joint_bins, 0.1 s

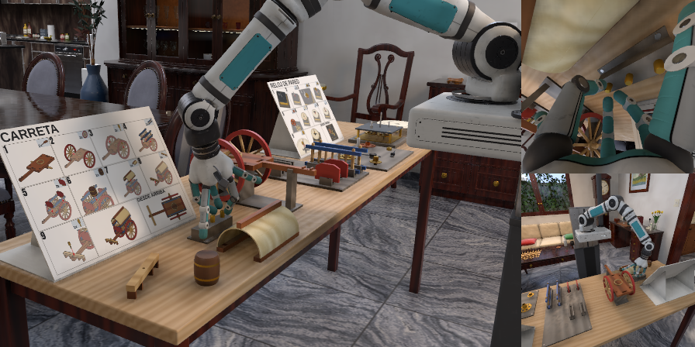R joints -33 60 80 -18 54 50, 569 253 853, -4 -33 -94, 100 -8 -1, 18, tips 0 -17 147, 112 -36 130, 10 14 146, -10 14 146, -112 -36 130. Torso joints 764. Base. Camera -82 1272 1276, 46 -85 -27, -88 -48 3

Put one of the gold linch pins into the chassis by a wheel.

128 129 128 128 127 128 29 128 128 128 128 128 128 128 128 128 128 128 128 128 128 128 128 128 128 128
